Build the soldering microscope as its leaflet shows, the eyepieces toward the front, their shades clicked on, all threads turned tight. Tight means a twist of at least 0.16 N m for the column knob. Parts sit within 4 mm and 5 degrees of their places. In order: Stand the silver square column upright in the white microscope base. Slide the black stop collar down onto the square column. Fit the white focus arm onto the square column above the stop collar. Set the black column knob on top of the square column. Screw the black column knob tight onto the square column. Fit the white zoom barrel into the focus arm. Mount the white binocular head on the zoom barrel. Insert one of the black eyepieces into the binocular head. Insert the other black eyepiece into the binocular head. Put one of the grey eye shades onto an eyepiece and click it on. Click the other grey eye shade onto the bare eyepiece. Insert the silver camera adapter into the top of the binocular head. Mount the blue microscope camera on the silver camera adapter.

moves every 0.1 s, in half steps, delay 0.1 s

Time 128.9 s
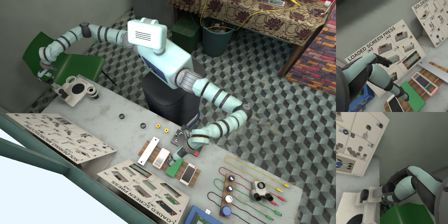C562 R298729428500600500409500459028t511518605i519557606m503559605e355696503 L492730312474595518564502577081t513510603i518411604m503410605e578710361

R501498504500470500500t500499500i500502500m500503500
Rt499498500i500503500m500503500
Rt500494500i499508500m500505500
Rt501495500
Rt502498500i499505500
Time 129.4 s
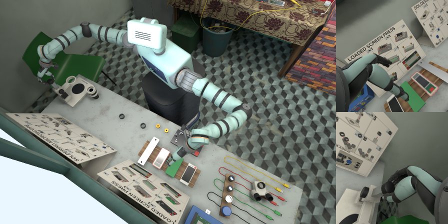C562 R298729428500600500418500443035t511515605i519561606m503563605e355697504 L492730312474595518564502577081t513510603i518411604m503410605e578710361

R501496502i499501500m501501500
hold
Rt501507500i500494500m501495500
R503496503
R503496503500502500500i500494500m500495500
R501496504500504500500t500505500i500495500m500495500
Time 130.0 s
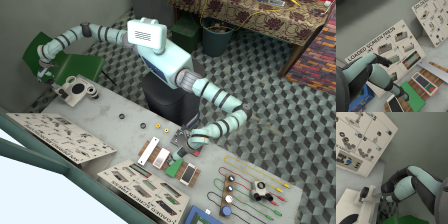C562 R298728428500600500418500443033t513516605i518562606m504563605e355697504 L492730312474595518564502577081t513510603i518411604m503410605e578710361

R501498502500506500500t500507498i500495498m500498499
R502498501500510500500t501518495i499488497m500495498
R502498501500508500500t503527490i499483494m500493497
R501496502t503525491i499483495
Rt503525492i499482495m500492498
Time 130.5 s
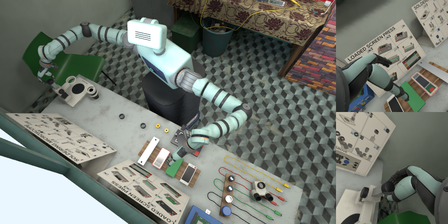C562 R298729428500600500415500448027t512520604i518559605m504559605e355697504 L492730312474595518564502577081t513510603i518411604m503410605e578710361

Rt503526491i499481494m500491497
Rt503523492i499483495m500492498
R501496502500512500500t503521494i499485496m500494498
R501496502500532500500t503518495i499487497m501495499
R502496501500544500500t504519494
R501496504500548500500i499487496
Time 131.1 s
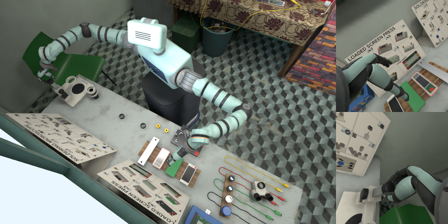C562 R298729428500600500407500462026t509520604i518559605m503559605e355696503 L492730312474595518564502577081t513510603i518411604m503410605e578710361

R501496504500548500500t508519495m500494498
R501496502500548500500t509517496i498488497
R501496502500538500500t511516496i498489497
R502496501500520500500t513516496i498490497m500496498
R502496501t514516496m500497499
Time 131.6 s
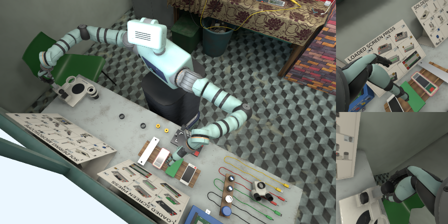C562 R298729428500600500400500500025t506520604i519558605m504558605e354695496 L492730312474595518564502577081t513510603i518411604m503410605e578710361

hold
Rt515518495i498488497m500496499
Rt515519495
Rt511515497i498490498m500497499
Rt503505499i499497499m500499499
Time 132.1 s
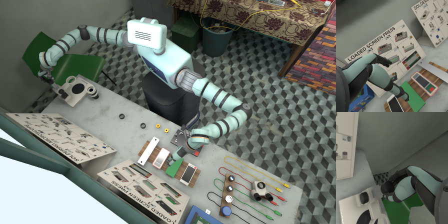C562 R298729428500600500400500501025t508520604i519559605m504558605e354695496 L492730312474595518564502577081t513510603i518411604m503410605e578710361

Rt499499500i500500499m500501500
R502494501t500498500i500501500m500502500
R502492501t501498500i500502500m500502500
R501492502t501498500i500502500m500503500
R501490502t501494500i500506500m500506500
